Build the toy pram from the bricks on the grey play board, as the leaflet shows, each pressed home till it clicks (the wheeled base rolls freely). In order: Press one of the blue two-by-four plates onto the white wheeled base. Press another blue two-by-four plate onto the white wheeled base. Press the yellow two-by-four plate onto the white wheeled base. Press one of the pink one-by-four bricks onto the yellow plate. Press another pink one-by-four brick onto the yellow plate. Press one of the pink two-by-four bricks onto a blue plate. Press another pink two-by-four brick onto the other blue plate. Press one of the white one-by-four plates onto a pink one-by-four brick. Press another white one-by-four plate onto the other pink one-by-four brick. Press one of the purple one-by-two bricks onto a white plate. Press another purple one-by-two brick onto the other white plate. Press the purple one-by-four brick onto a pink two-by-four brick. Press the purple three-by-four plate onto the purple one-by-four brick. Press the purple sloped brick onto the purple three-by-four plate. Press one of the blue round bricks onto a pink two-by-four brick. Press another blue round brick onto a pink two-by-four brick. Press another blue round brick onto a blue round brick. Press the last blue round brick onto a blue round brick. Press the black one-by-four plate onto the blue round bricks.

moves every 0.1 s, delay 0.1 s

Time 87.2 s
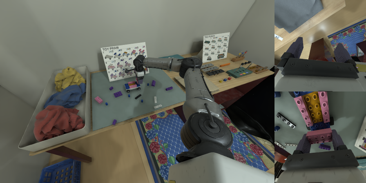C547 R501630406500600500471500596063e572574369 L410576150500600499537501593094e468533092 E431547

hold
hold
hold
hold
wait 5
R500503500500500499500
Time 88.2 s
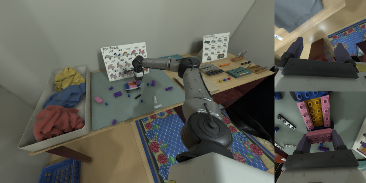C547 R500631406499600500470500595063e572574369 L409576150500600500537501593094e468533092 E431547

R500506500
R500506500
R500504500
R500505500
R500506500
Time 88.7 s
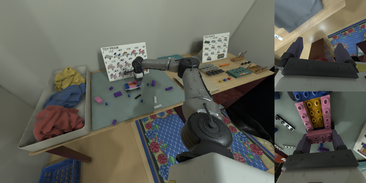C547 R500634406500600500470500595063e572574369 L409576150500600500537501593094e468533092 E431547

R500505500
R500504500
R500505500
R500505500
R500507500
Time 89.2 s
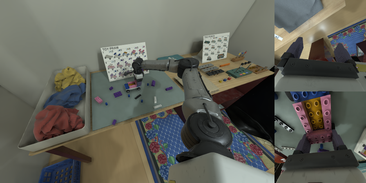C547 R500635406500600500470500595063e571575369 L409576150500600500537501593094e468533092 E431547

R501509500501500499500
R501511500
R501512500
hold
hold
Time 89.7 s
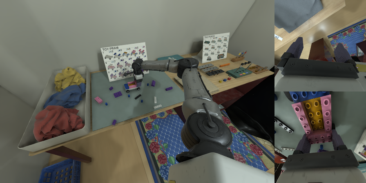C547 R500636406500600500470500595063e571575369 L409576150500600500537500593094e468533092 E431547

R502508501
R502505501
R502502501
R501500500500500500500
R501500500
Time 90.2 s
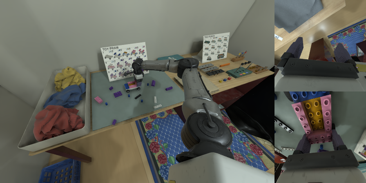C547 R500636406500600500470500595063e571575369 L409576150500600500537501593094e468533092 E431547

hold
hold
hold
R500500500500500500510
R500500500500500500506
